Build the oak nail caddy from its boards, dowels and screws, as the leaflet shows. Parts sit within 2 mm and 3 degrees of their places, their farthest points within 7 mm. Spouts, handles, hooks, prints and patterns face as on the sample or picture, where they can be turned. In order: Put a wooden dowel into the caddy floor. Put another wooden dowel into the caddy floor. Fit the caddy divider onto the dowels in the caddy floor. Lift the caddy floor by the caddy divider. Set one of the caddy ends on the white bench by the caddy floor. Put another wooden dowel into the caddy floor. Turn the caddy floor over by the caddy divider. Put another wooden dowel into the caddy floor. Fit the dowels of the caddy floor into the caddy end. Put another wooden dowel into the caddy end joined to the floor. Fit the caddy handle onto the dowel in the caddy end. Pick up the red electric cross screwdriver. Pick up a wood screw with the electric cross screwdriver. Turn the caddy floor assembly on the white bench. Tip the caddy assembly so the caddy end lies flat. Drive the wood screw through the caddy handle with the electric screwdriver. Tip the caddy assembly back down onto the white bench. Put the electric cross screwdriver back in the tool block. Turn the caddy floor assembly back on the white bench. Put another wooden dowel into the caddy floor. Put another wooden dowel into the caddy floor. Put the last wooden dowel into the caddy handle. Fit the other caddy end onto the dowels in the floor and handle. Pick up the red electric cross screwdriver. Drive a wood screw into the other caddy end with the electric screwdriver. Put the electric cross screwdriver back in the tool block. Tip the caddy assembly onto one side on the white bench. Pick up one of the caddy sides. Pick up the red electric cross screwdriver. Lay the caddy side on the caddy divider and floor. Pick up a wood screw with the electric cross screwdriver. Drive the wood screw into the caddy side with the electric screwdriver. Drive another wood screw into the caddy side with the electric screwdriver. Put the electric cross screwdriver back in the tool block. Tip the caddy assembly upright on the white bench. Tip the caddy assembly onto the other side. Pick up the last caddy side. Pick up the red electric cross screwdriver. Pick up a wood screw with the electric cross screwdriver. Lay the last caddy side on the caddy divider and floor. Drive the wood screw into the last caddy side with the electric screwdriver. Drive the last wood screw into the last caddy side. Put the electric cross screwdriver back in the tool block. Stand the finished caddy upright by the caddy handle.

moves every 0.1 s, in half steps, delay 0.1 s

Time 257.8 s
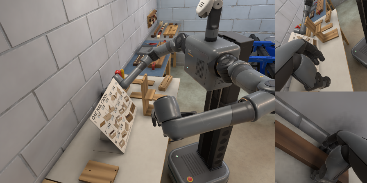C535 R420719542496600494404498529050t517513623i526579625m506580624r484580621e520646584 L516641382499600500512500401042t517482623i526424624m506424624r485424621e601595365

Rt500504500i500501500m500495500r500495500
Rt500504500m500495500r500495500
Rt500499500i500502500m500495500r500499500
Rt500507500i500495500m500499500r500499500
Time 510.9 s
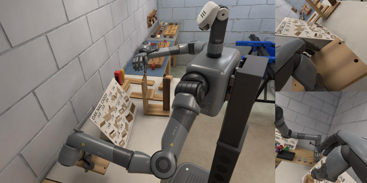C535 R496635507497566425450434443046t517515624i526578625m506578625r485578621e592631560 L429684387485598515468509406096t517518619i530389621m506390624r482390620e512648345

R473496529477526490500 L491398511512502521500
R473496529475526491500 L491400511512502521500
R475496529475524489500 L491402511512502521500t498491502i500511504r500506502
R475496529475524489500 L489400513513502523500
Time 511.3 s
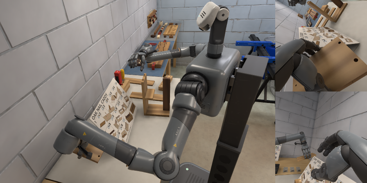C535 R490634512488554416438430464046t517515624i526578625m506578625r485578621e594635559 L427665390472593523465512407096t518518619i530389621m506390624r482391620e512647343

R473496527475526491500 L489400511513504523500
R478496521481520492500 L493422509508504517500
R491498509492510497500 L498464504
L500492502502500502500
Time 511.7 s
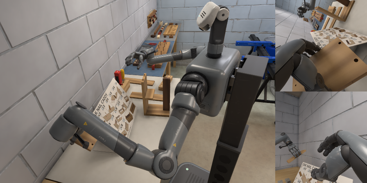C535 R484632517478541412429431485046t517515624i526578625m506578625r485578621e597639558 L425646392459586530461513409096t518518619i530389621m506390624r482391620e510645344

hold
hold
Lt496491502i500512504r501507502
hold
R504500502 L502500500
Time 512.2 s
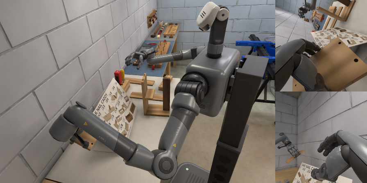C535 R484632517477541412429431486046t517515624i526578625m506578625r485578621e597639558 L425646392459586531462514409096t517518619i530389621m506390624r482391620e510645344

hold
hold
hold
R489498511489510495500 L496456504505500510500e494490499
R477496525479522490500 L493414511510502519500e484482500
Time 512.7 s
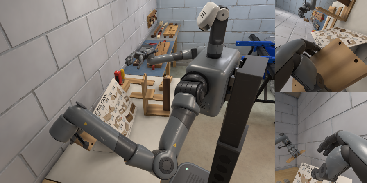C535 R484632517477540412429431487046t517515624i526578625m506578625r485578621e598640557 L425646392459586531462514409096t516518619i530389621m506390624r482391620e509644344

R475496529475526489500 L493398513510502521500
R475494529475526491500 L494400515512502521500
R475494527475526491500 L492406519513504523500t498492502i500511504m500508501
R473496525475526489500 L493420527513504523500
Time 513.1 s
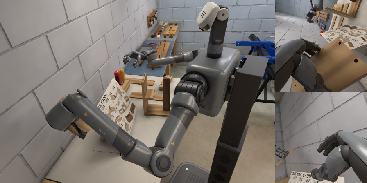C535 R479631523465528411424436510046t517515624i526578625m506578625r485578621e600644556 L423626395448576538458515410096t516518619i530389621m506390624r482391620e505641344

R473496525475524489500 L501442546512502521500
R475494525475524491500 L507464568512502521500e497514510
R475496525477526490500 L514484587513502523500e505526511
R477496527477526488500 L519496597513502523500
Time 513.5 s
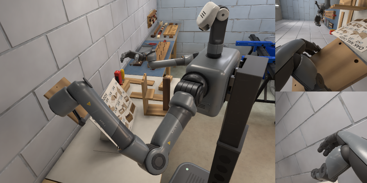C535 R471629529448513416424448539046t517515624i526578625m506578625r485578621e601650552 L422612408436561546453516413096t517518619i530389621m506391624r482391620e503643348

R478494522477524490500 L519502601513504523500i500512503
R480494518481520492500 L519502601513504523500
R485496512487514495500 L517504601513504523500
R493498507492508497500 L519504601513502523500
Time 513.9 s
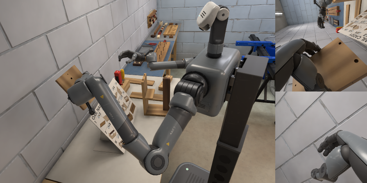C535 R466628534436504424429461558046t517515624i526578625m506578625r485578621e600655549 L425612430428546552449516416096t517518619i530390621m506391624r482391620e503650352

R498500504496504498500 L521504600513502523500
R500498502 L527506600513504523500
L531508599513504523500
L533510597513502523500
